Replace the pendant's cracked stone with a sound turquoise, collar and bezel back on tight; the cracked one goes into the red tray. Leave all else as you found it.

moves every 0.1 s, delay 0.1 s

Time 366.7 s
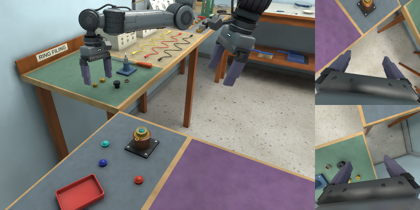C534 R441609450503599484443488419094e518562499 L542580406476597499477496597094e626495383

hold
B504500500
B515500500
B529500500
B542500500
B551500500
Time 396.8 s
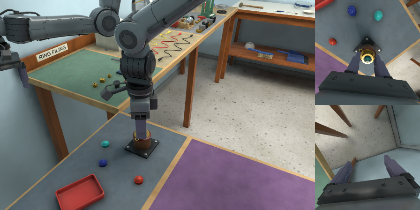C534 R369609428503599484443488419094e447562477 L485616384500600500504500600041e539499367

L500500501500553500500e500500500
L500500500500552500500e500500500
L500500500500552500500e499498500
L499500500500552500500
L500500500500552500500
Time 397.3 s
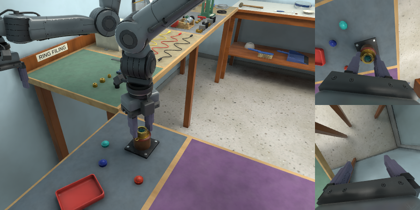C534 R369609428503599484443488419094e447562477 L485616384500600500587500549041e539499367

L500500500500540500500
L500500500500519500500
hold
hold
L500500500500499500480
hold
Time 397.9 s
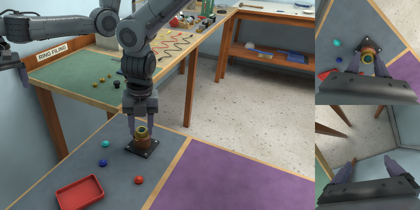C534 R369609428503599484443488419094e447562477 L485616384500600500600500504041e535494368

hold
hold
hold
hold
L499500499500497500500
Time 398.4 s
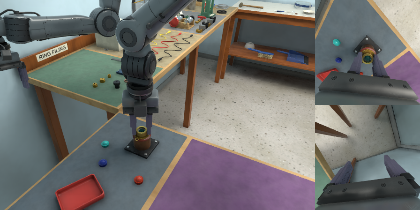C534 R369609428503599484443488419094e447562477 L485616384500600500600500505032e535494368

L499500499500479500500
L499500499500460500500
L499500499500452500500
L499500499500450500500
L500500499500450500500
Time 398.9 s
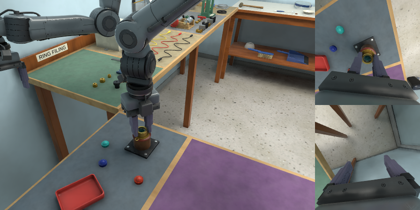C534 R369609428503599484443488419094e447562477 L485616384500600500585500553032e539499367

L500500500500450500500
L500500500500451500500
L500500500500451500500
L500500500500450500500
L500500500500450500500
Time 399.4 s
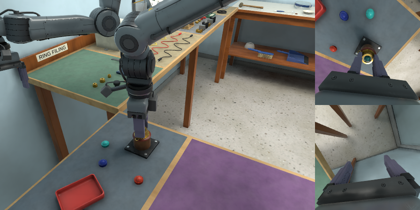C534 R369609428503599484443488419094e447562477 L485616384500600500515500599032e545508367

L500500500500451500500
L500500500500451500500
L500499500500450500500
L500499500500450500500
L500498500500451500500
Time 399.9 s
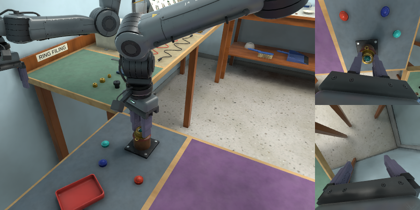C534 R369609428503599484443488419094e447562477 L485616384500600500422500562032e550516368

L500497500500454500500
L500499500500472500500
L500500500500491500500
hold
hold
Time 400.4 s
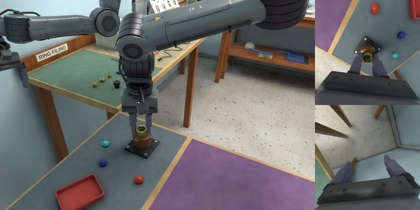C534 R369609428503599484443488419094e447562477 L485616384500600500400500504032e552521370

hold
hold
L499500501
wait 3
L500494500e497490496
L499488497500501500500e495480492
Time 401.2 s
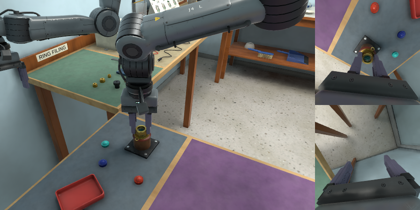C534 R369609428503599484443488419094e447562477 L485615385500600500400500504032e552521370

L491486483499506500500e491480494
L484490470500512500500e487484498
L482502466500516500500
L484516469500517500500
L489528479500516500500
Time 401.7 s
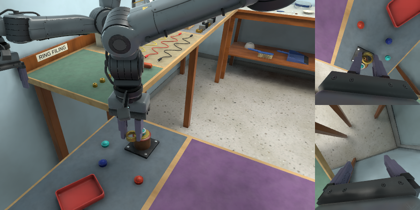C534 R369609428503599484443488419094e447562477 L479612374500600500402500520032e546513368

L494535488499515500500
L497532495499511501500
L499525499500506501500
L500517500500503500500
L500510500
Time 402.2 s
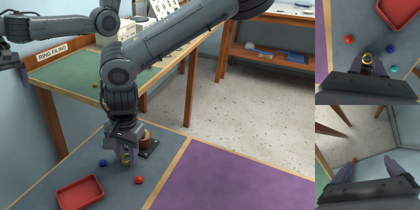C534 R369609428503599484443488419094e447562477 L476628367500600500410500543032e537518375

L500504500
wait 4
L501501500500500500510
L501501500500500500509
hold
hold
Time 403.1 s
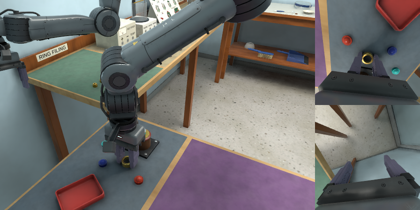C534 R369609428503599484443488419094e447562477 L476630367500600500410500543033e536520377

hold
hold
L499496500
L499491500499501501500
L499485499496503503500
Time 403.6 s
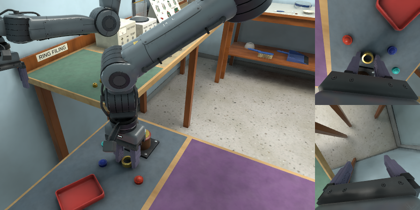C534 R369609428503599484443488419094e447562477 L476629367500600500410500543041e537520376

L499480499493506506500
L500478500491508508500
L500478500490509509500
L500479502490510510500
L501481505489510510500
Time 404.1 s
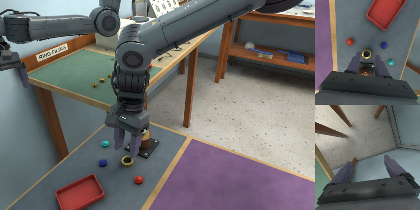C534 R369609428503599484443488419094e447562477 L475618367485598485417496556041e548513368

L503483507489509509500
L503486509490509509500
L504489511490510510500
L506492513489510510500
L507495515489510510500
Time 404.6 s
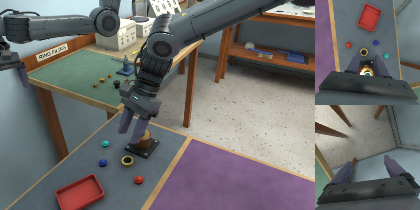C534 R369609428503599484443488419094e447562477 L477610372463588471430495571041e561509362

L507498517490510510500
L508500517490509509500e511501499
L508501517491508508500e509506501
L507505515493507507500e506510503
L505509509495505506500e503515505
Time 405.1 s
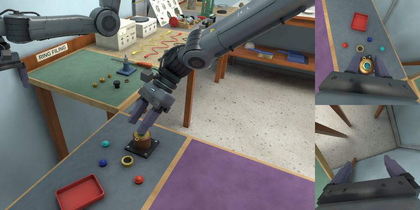C534 R369609428503599484443488419094e447562477 L482609381444575463444499583041e568509361

L502510504496503504500e502514505
L500509502e502511504
L498506500e502508503
hold
hold
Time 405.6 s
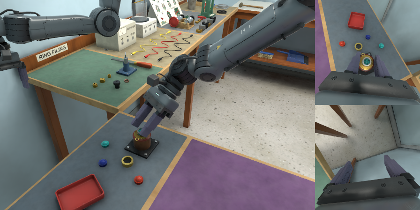C534 R369609428503599484443488419094e447562477 L483614383440570462447500585041e570516363

hold
L500500500500500500474
hold
hold
hold
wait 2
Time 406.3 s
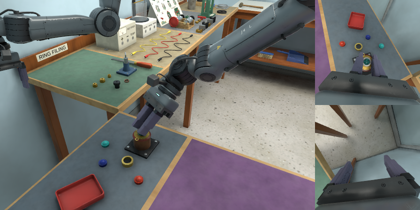C534 R369609428503599484443488419094e447562477 L483614383440570462447500585026e570516364

L500497501
L501491501e508499499
L509488504e519502500
L524490510500499500500e529506502
L532499516e532515508
L533515517500499500500e532526515
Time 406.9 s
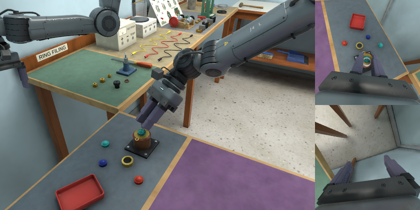C534 R369609428503599484443488419094e447562477 L487609385440570462446500584025e578517364

L526528513e526533521
L515534508e518533523
L506532503e512528521
L502525501500499500500e509521517
L501517500e506515513
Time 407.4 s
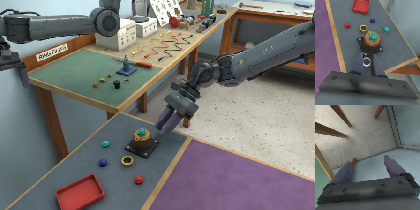C534 R369609428503599484443488419094e447562477 L499623391440570461446500584025e591532374

L500511500e505510509
L500507500e503506506
hold
hold
hold
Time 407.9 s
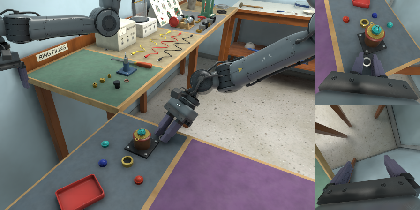C534 R369609428503599484443488419094e447562477 L499628391441570461445500583025e593537379

L500500500500500500500
hold
hold
hold
L500500500500500500512
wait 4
L500500500
L500498500
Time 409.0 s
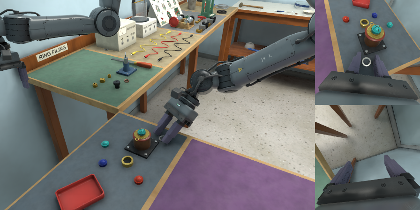C534 R369609428503599484443488419094e447562477 L499628391441570461445500583037e593537378

L500493500
L500484499
L498471498500501500500
L493463496
L483463491500501500500
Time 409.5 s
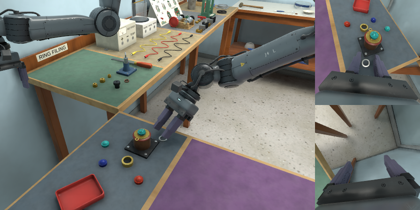C534 R369609428503599484443488419094e447562477 L499623391440570461445500583037e595534376

L474471487
L469487484500501500500
L471501486
L480510491
L490513496
